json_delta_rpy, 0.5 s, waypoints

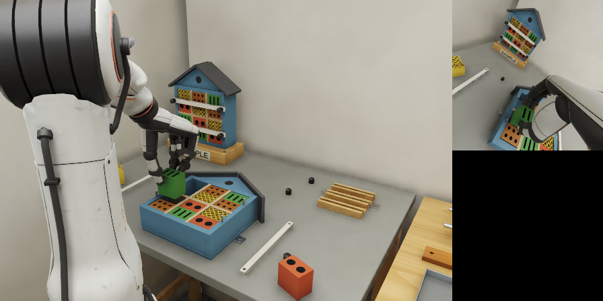R 412 376 959, 0 0 -100, 98 20 0, 35, tips 21 37 177, 34 92 178, 9 94 178, -14 61 80, -31 59 73. Base. Camera -73 -354 1384, 63 67 -39, 73 -69 -2

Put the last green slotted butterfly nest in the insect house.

{"arm": {"position": {"x": 2.2, "y": 1.7, "z": -4.6}, "rotation": {"roll": 0.1, "pitch": -0.6, "yaw": -1.9}, "grip": 0.15, "thumb": {"thumb_x": 2.0, "thumb_y": 16.8, "thumb_z": -3.7}, "index": {"index_x": -1.3, "index_y": -8.9, "index_z": -2.2}, "middle": {"middle_x": -0.1, "middle_y": -6.9, "middle_z": -2.2}, "ring": {"ring_x": -0.2, "ring_y": 0.4, "ring_z": -0.3}, "little": {"little_x": 0.8, "little_y": -0.5, "little_z": 0.3}}, "base": {"forward": -0.2, "left": -0.1, "turn_left": 0.0}}
